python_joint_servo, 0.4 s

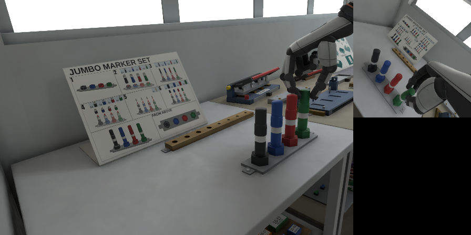R joints 19 -15 120 19 63 -82, 503 -25 989, 1 2 -100, 87 50 2, 17, tips 21 46 176, 35 84 178, 8 84 177, -14 61 80, -31 60 72. Torso joints 376. Base. Camera 60 553 1167, 87 -37 -32, -42 -90 -10
arm.servo_j([0.334, -0.254, 2.094, 0.329, 1.101, -1.435])
arm.gripper.move(0.017)
arm.move_thumb(0.021, 0.046, 0.176)
arm.move_index(0.035, 0.084, 0.178)
arm.move_middle(0.008, 0.084, 0.177)
arm.move_ring(-0.014, 0.061, 0.080)
arm.move_little(-0.031, 0.060, 0.072)
torso.move(0.376)
base.move(0.000, 0.000, 0.000)

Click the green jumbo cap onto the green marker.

arm.servo_j([0.334, -0.252, 2.096, 0.328, 1.100, -1.435])
arm.gripper.move(0.032)
arm.move_thumb(0.021, 0.039, 0.176)
arm.move_index(0.034, 0.094, 0.178)
arm.move_middle(0.008, 0.094, 0.178)
arm.move_ring(-0.014, 0.060, 0.084)
arm.move_little(-0.031, 0.058, 0.076)
